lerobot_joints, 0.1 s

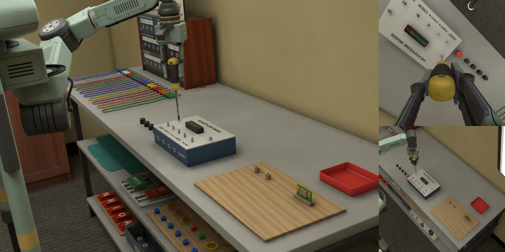R joints -71 109 69 100 66 106 106, 663 133 226, 0 0 -100, -62 79 0, 30. Torso joints 609. Base. Camera -8 -1182 576, 44 83 -34, 86 -50 -8
{"j1.pos": -70.8, "j2.pos": 109.1, "j3.pos": 68.9, "j4.pos": 99.6, "j5.pos": 66.5, "j6.pos": 106.4, "j7.pos": 106.3, "grip.pos": 25, "t1.pos": 609.4, "forward.pos": 0.0, "left.pos": 0.0, "turn_left.pos": 0.0}

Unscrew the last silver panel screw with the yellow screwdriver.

{"j1.pos": -71.2, "j2.pos": 109.5, "j3.pos": 69.7, "j4.pos": 99.9, "j5.pos": 66.2, "j6.pos": 105.5, "j7.pos": 102.0, "grip.pos": 16, "t1.pos": 609.4, "forward.pos": 0.0, "left.pos": 0.0, "turn_left.pos": 0.0}
